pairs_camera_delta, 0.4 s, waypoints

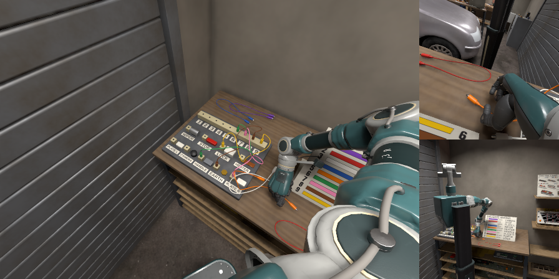R 303 241 720, 29 75 59, -63 61 -47, 14, tips 17 27 106, 17 67 108, 6 44 74, -10 40 66, -21 39 59. Base. Head -25 52. Camera 1594, 0 -61 -79

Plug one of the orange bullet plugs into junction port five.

position x=+32 y=+34 z=+12 rotation rx=-5.3 ry=+4.4 rz=-5.2 grip=-1 thumb thumb_x=+0 thumb_y=+0 thumb_z=+0 index index_x=+0 index_y=+1 index_z=-1 middle middle_x=+0 middle_y=+0 middle_z=+0 ring ring_x=+0 ring_y=+0 ring_z=+0 little little_x=+0 little_y=+0 little_z=+0 | base forward=+0 left=+0 turn_left=+0.0 | head pan=+0.1 tilt=+0.0
